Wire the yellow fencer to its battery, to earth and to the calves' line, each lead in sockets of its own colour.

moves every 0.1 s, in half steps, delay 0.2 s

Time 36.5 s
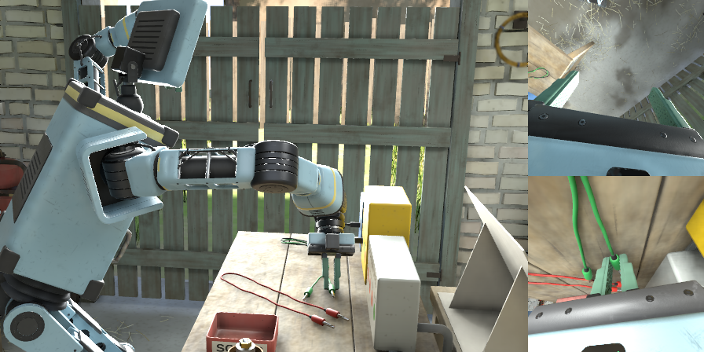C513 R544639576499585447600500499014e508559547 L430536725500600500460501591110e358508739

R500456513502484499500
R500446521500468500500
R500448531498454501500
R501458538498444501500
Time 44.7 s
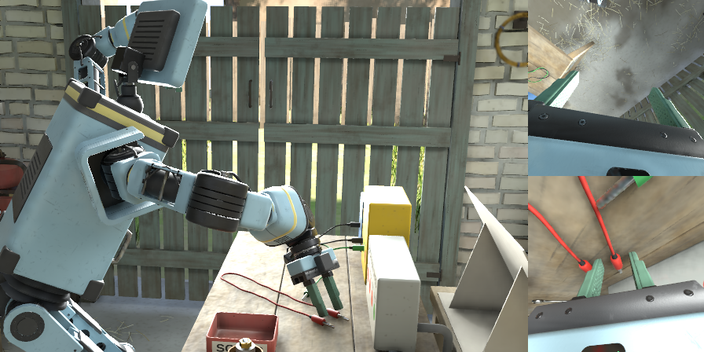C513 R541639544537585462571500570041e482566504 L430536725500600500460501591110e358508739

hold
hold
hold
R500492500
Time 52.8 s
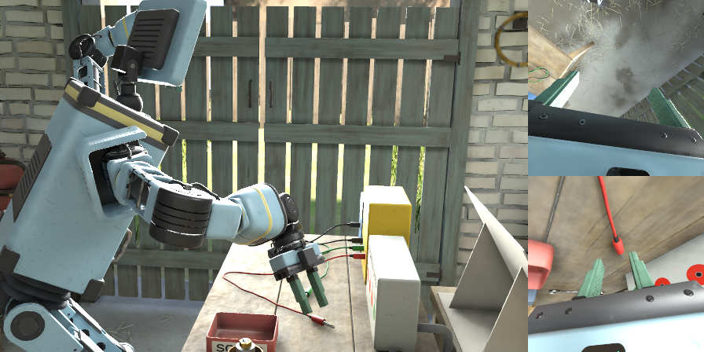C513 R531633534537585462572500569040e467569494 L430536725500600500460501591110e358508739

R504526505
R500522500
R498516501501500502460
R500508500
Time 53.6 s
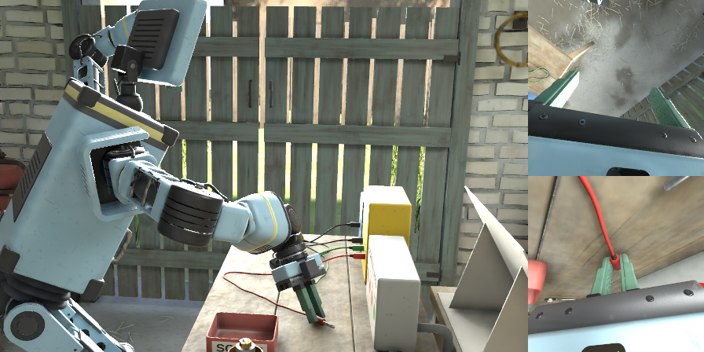C513 R532640536536585462571501570014e471569496 L430536725500600500460501591110e358508739

R501480502
R503466510499488498500
R505452522499474498500
R510450533500462500500
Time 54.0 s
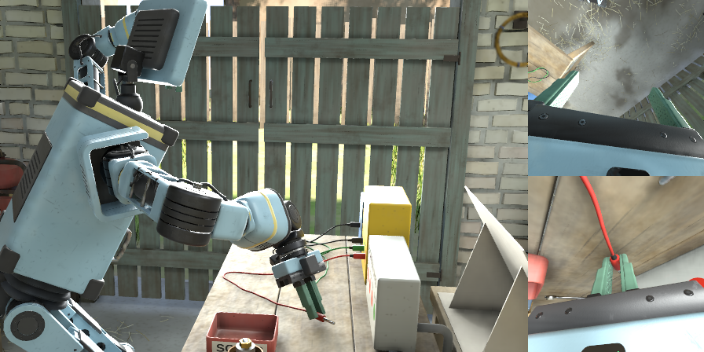C513 R533635537538585463569501572013e469569495 L430536725500600500460501591110e358508739

R515458542500452500500
R520470549500446500500
R525482552500444500500
R532492544500452500500
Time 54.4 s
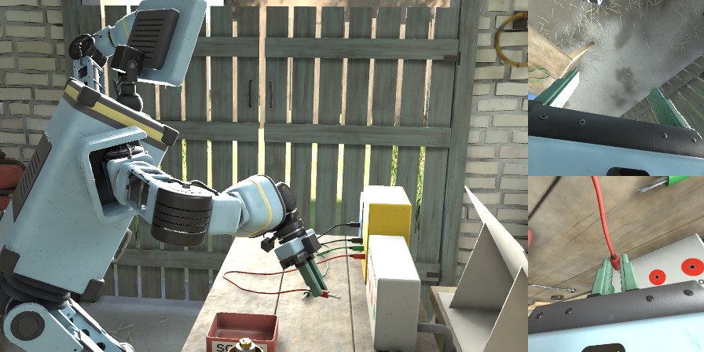C513 R535627544547585476545501589013e467568494 L430536725500600500460501591110e358508739

R536500533500460500500
R534504521502476499500
R528504508502492499500
R517504501
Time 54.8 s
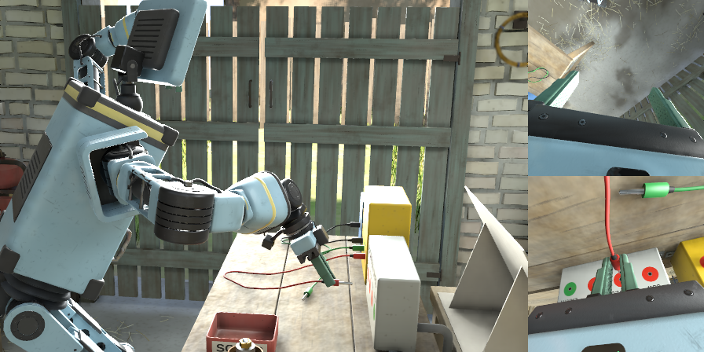C513 R542625553552585492513501599013e468568495 L430536725500600500460501591110e358508739

hold
R500500500500500500500
hold
hold
R499500496
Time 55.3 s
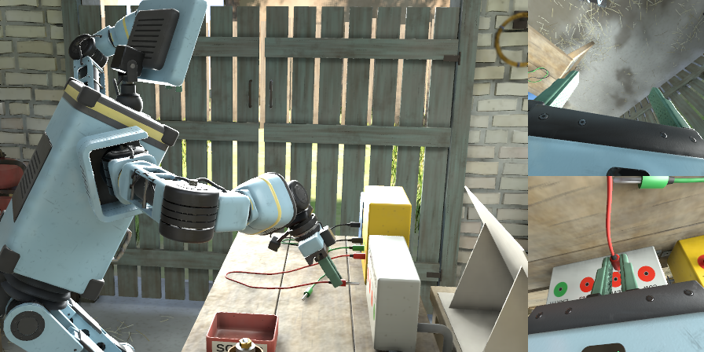C513 R545626554553585494511500599013e470568496 L430536725500600500460501591110e358508739

R499498490
R504498486500498500500
R509496482
R516498484
R521498490
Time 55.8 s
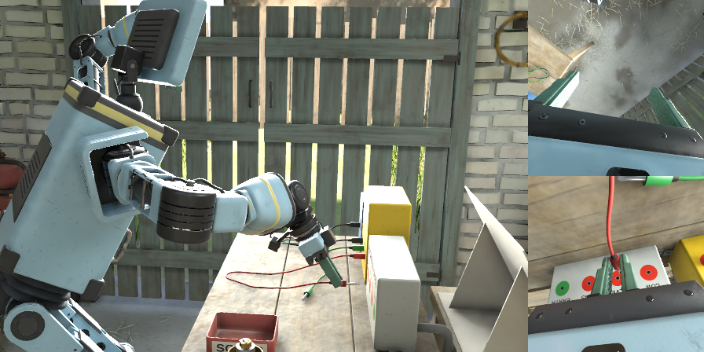C513 R546626552553585494510500599013e469568495 L430536725500600500460501591110e358508739

R525500495
R524500498
R524500498
R526500497
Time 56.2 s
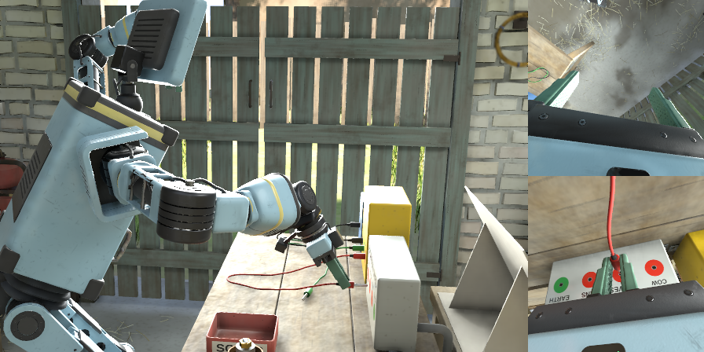C513 R550625549553585494510500599013e470568496 L430536725500600500460501591110e358508739

R526500497
R529500497
R529500497
R533500496
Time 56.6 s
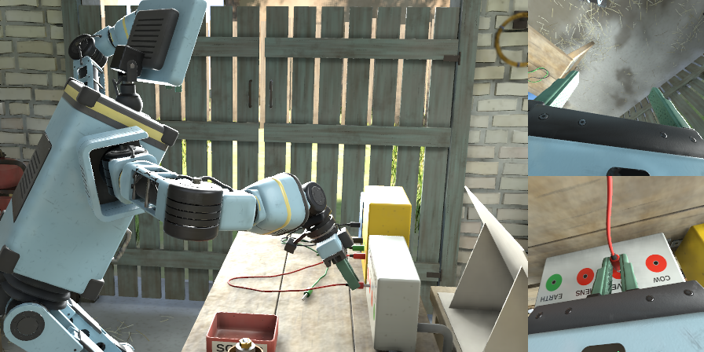C513 R555625549552585494510500599013e473567498 L429536725500600500460501591110e358508739

R531500497
R524502498
R523500496
hold
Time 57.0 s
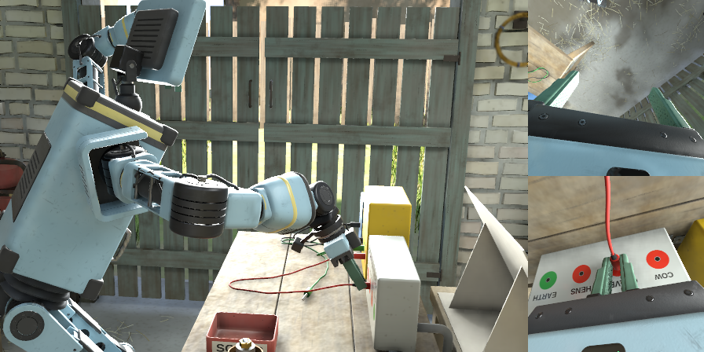C513 R558625549551586494510500599013e475567499 L429536725501600500460501591110e358508739

hold
R516500497
R509500498
R503500500
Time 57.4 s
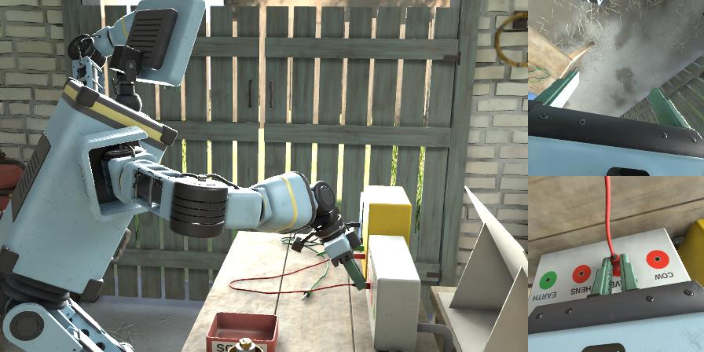C513 R558625549551586494510500599013e475567499 L429536725501600499460501591110e358508739

R496500501
R496500501
R496500501
hold
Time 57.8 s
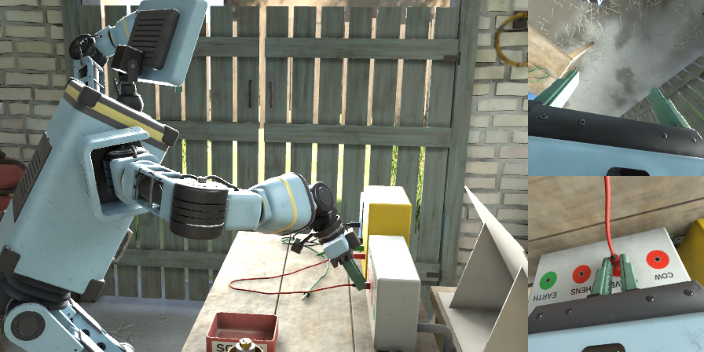C513 R558625549553585494510500599013e474567498 L430536725500600500459501591110e358508739

hold
R500500500
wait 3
R497500500500500500513
hold
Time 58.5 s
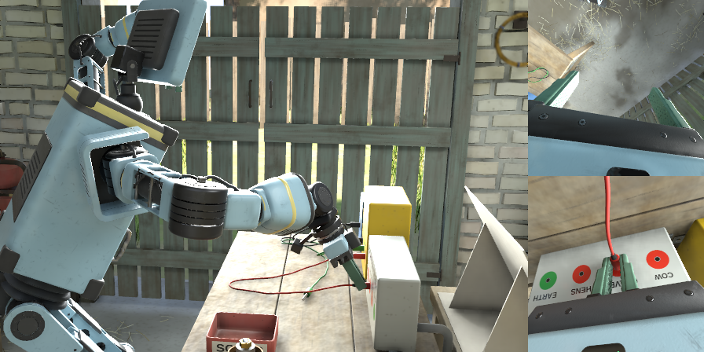C513 R558625549553585494510500599013e474567498 L430536725500600500460501591110e358508739

hold
hold
R498496501500500500514
R491484502
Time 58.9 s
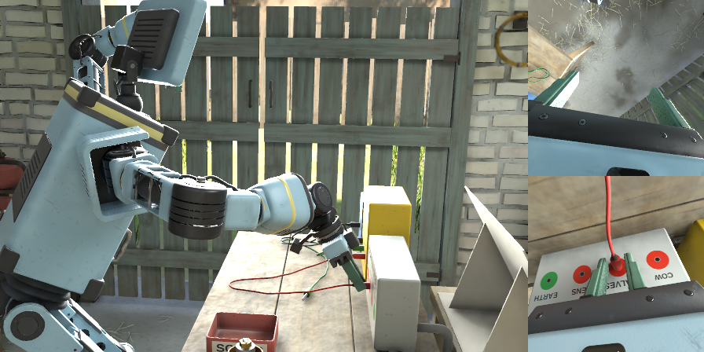C513 R557625548553585494510500599026e474567498 L430536725500600500460501591110e358508739

R483470504500504500500
R474454506500516500500
R468450511500532500500
R468458514500546500500
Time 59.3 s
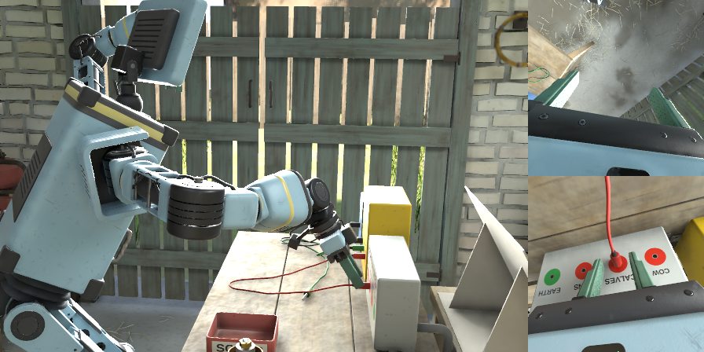C513 R555622549553585494512500599040e473567497 L430536725500600500460501591110e358508739

R470472517500556500500
R471482519500560500500
R470490520498560501500
R470496523500560500500e554482549
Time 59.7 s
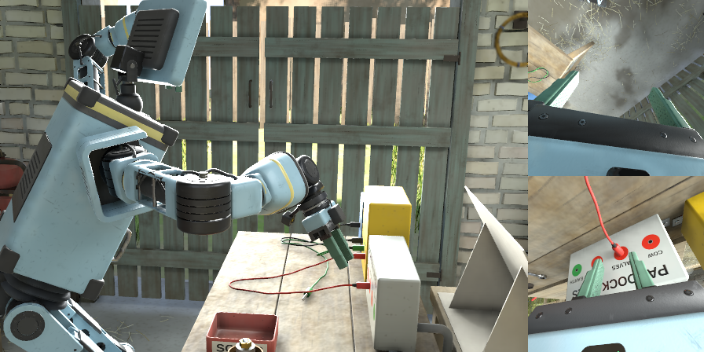C513 R548613552548585478543500590040e478565501 L430536725500600500460501591110e358508739

R471502524500560500500
R471506527500560500500
R471514527500558500500
R472520529500558500500e537496547
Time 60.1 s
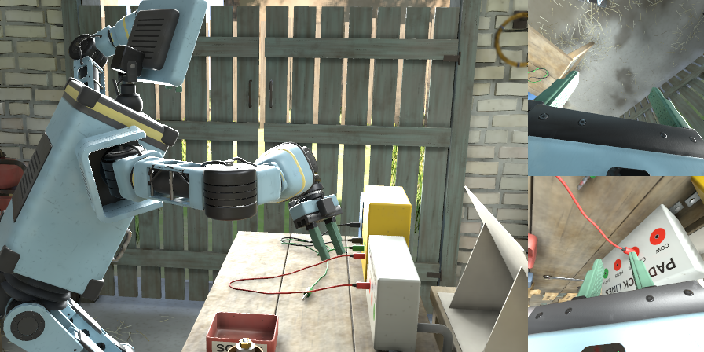C513 R541611557533585458578500562040e489562511 L430536725500600500460501591110e358508739

R472524529500560500500e535482551
R473528530500560500500e531474550
R476530528500560500500e524472548 Le499502498
R478532526503560500500e519478544
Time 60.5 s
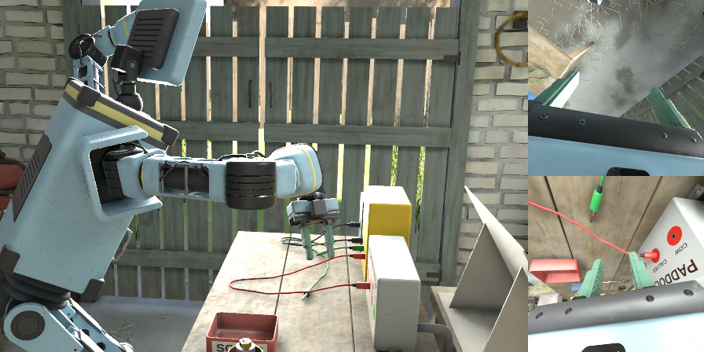C513 R535616564511585448598500521040e497560522 L430536725500600500460500591110e358508739

R479538525502554499500e517498533
R481550524500544500500e516518528
R486556520500530500500e512522521
R492544512e506516510
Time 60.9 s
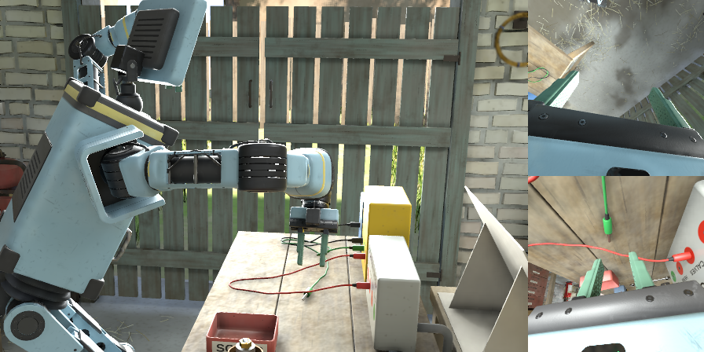C513 R530623570488585448597500477040e502556532 L430536725500600500459501591110e358508739

R497528505
R498512501501500502500
R500504500
hold
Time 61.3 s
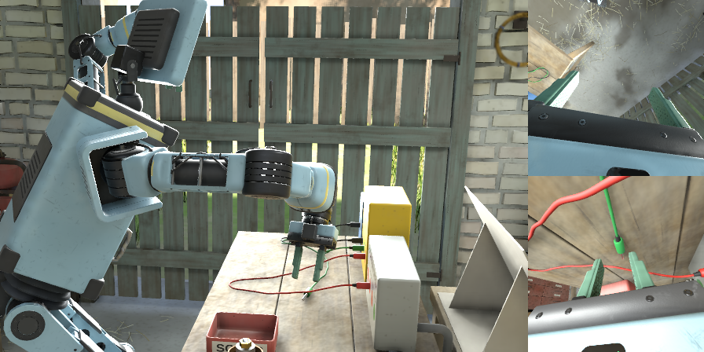C513 R528633573481585450593500464040e504560535 L430536725500600500460501591110e358508739

hold
R502502499
R502506499
R502514499
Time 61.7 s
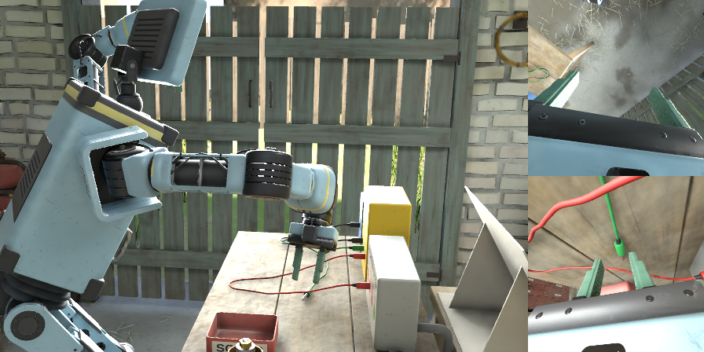C513 R528633572481585451593500464040e504561535 L430536725500600500460501591110e358508739

R503520500
R503522500
R500520500
R500516500499500498500
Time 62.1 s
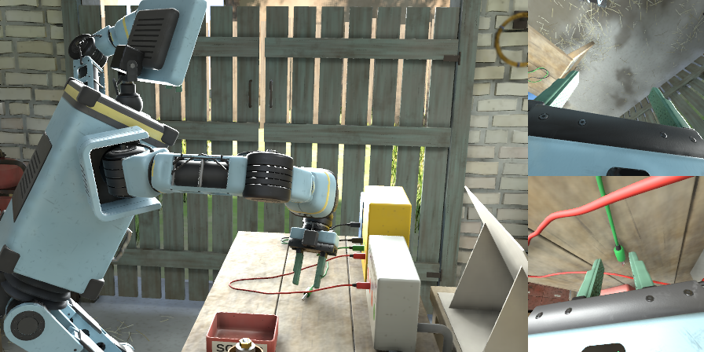C513 R529637572481585451593500464040e505562536 L430536725500600500460501591110e358508739

R500510500499500498460
hold
hold
R500500500
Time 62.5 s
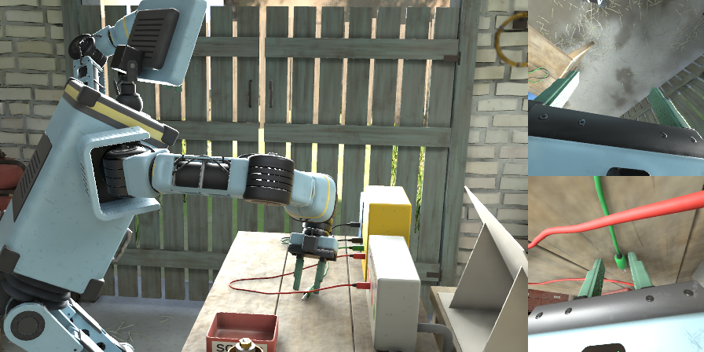C513 R528639572481585450593499464031e505563537 L430536725500600500460501591110e358508739

hold
hold
R500498500
R500488500
R500472497500498500500
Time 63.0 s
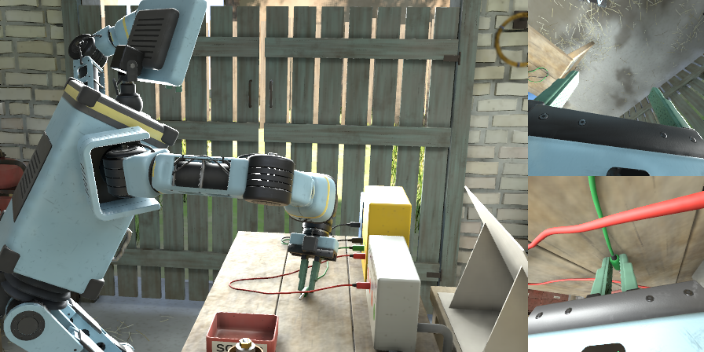C513 R528639572481585450593499464014e505563537 L430536725500600500460501591110e358508739

R501448489500490500500
R502430477500480500500
R504432465500462500500
R505444456500448500500
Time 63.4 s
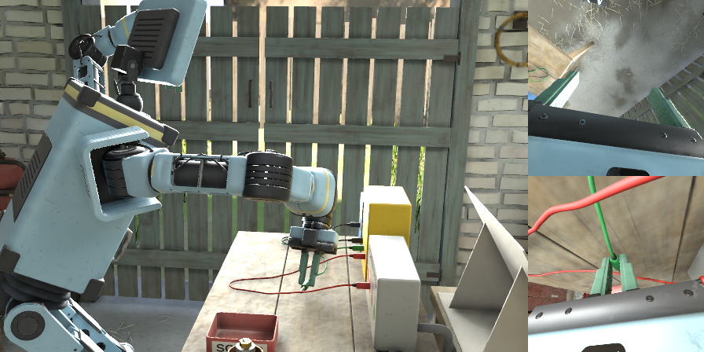C513 R529633571483585450595499468014e504561534 L430536725500600499460501591110e358508739

R506458451498442501500
R507468447498440501500e457488440
R509476443500440500500
R509480443500442500500
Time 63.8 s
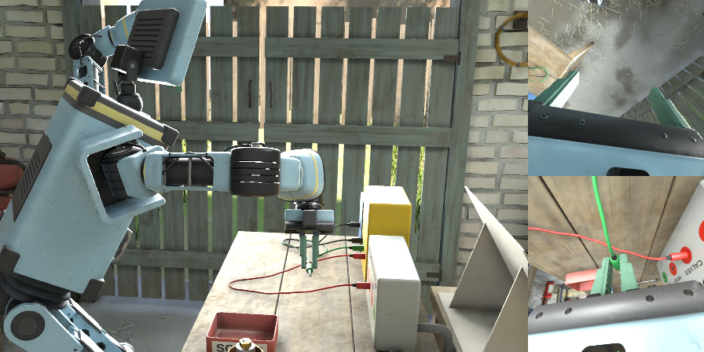C513 R530619561505585447600500509014e495555519 L430536725500600499460501591110e358508739

R509488440500442500500
R511494438499440498500
R512500440499440498500
R512504443498440501500
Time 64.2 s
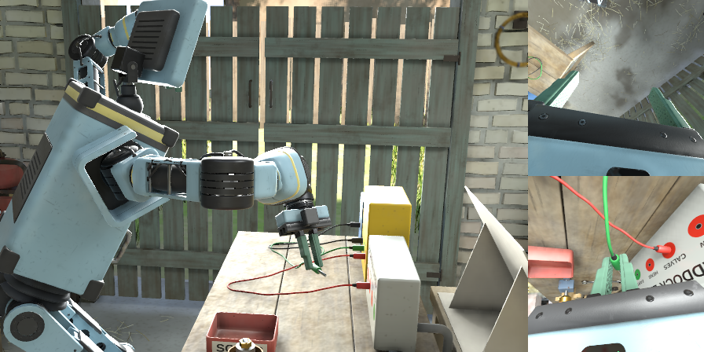C513 R532616549525585453589500546014e484559507 L430536725500600499460501591110e358508739

R510508444498440501500
R512510446499440498500e400546456
R513514450499440498500
R515520453500442500500
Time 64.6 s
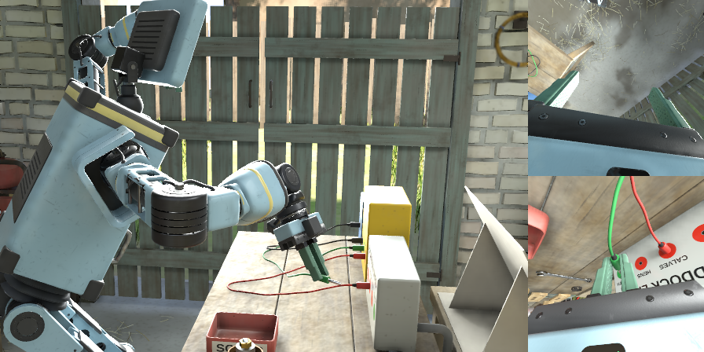C513 R534617536543585469559500581014e463570492 L430536725500600499460501591110e358508739

R521526456498450501500
R523528459499460498500
R522528471500478500500
R518522485
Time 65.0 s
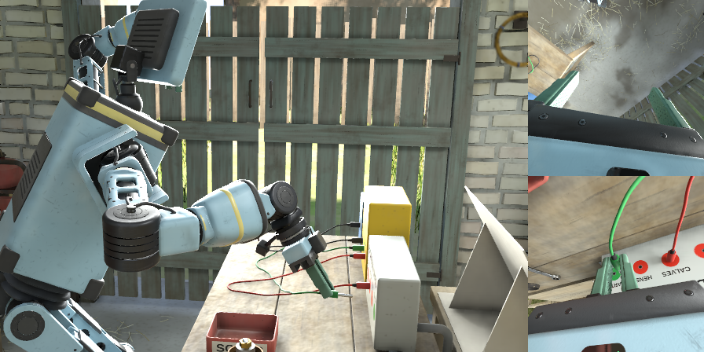C513 R538621526552585489521500598014e446577487 L430536725500600499460501591110e358508739

R512512495e506502500
Re500506500
hold
hold
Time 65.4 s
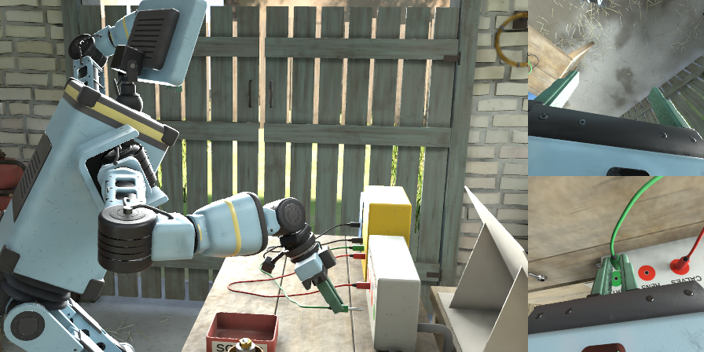C513 R542626521553584494511500599014e445578487 L430536725500600499460501591110e358508739

R499500496
R501498492
R504496486499500498500
R509496482
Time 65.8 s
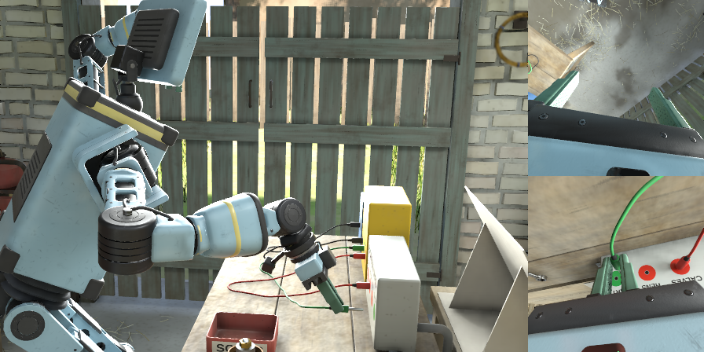C513 R542626521553584494511500599014e445578487 L430536725500600500460501591110e358508739

R515498487
R522500495
R524500498
R524500498
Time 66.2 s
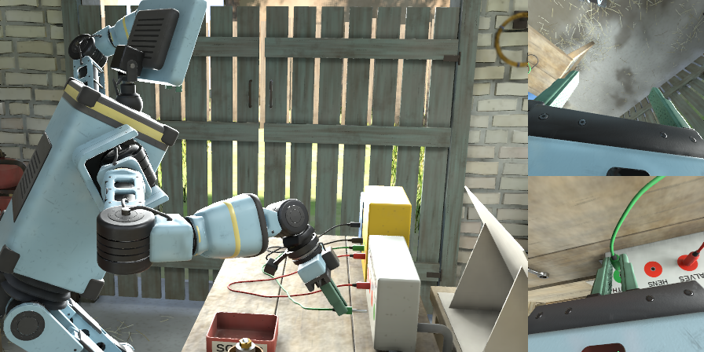C513 R544625518554584494511500599014e445577487 L430536725500600500460501591110e358508739

R524500498
R524500498
R524500498
R529500497
